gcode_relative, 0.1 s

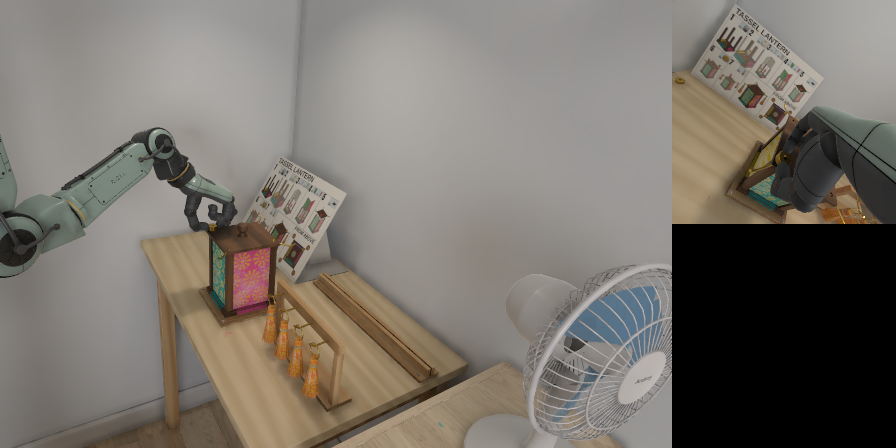R 457 307 193, 5 1 -100, 98 20 5, 8, tips 22 37 128, 24 74 130, 8 54 76, -14 52 68. Base. Camera 340 -715 660, 37 84 -39, 93 -36 10

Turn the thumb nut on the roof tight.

G91 G1 X-0.3 Y0.1 Z-0.4 A-0.1 B-0.1 C-7.5 S0.0
